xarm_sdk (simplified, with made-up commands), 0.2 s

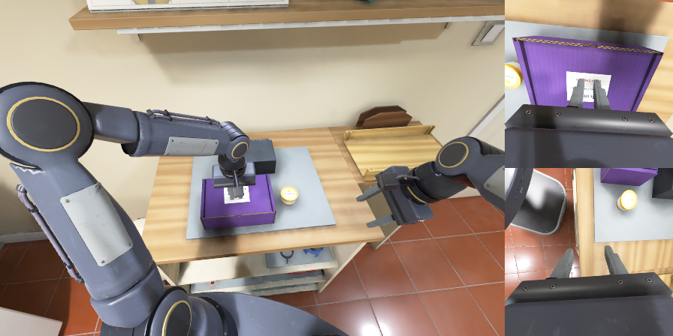R 383 -181 192, 9 34 -94, 89 39 23, 53. L 413 159 97, 3 1 -100, -34 94 0, 15. Base. Camera 48 19 662, 64 16 -75, 24 -97 0
right.set_servo_cartesian([382.7, -180.7, 192.0, 166.1, -15.6, 117.3])
right.set_gripper_position(411)
left.set_servo_cartesian([412.8, 159.4, 97.0, -179.7, 1.8, -160.2])
left.set_gripper_position(116)
base.move(0.0, 0.0, 0.0)

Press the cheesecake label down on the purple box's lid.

right.set_servo_cartesian([382.9, -180.5, 191.9, 166.2, -15.6, 117.3])
left.set_servo_cartesian([422.7, 162.9, 92.0, -179.8, 1.8, -160.2])
base.move(0.0, 0.1, 0.0)
